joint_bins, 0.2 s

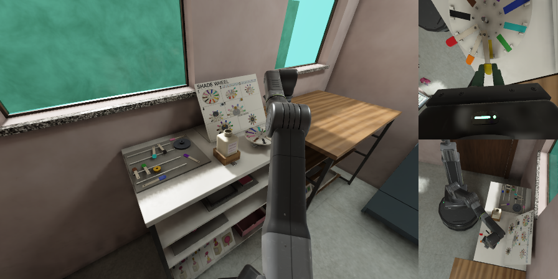R joints -32 59 18 -3 111 -114, 675 292 90, -10 -11 -99, 57 81 -15, 17. Torso joints 195. Base. Head 42 34. Camera -102 61 496, 62 56 -56, 67 -74 0

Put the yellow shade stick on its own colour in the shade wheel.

129 132 128 128 125 124 0 128 128 128 128 128 128
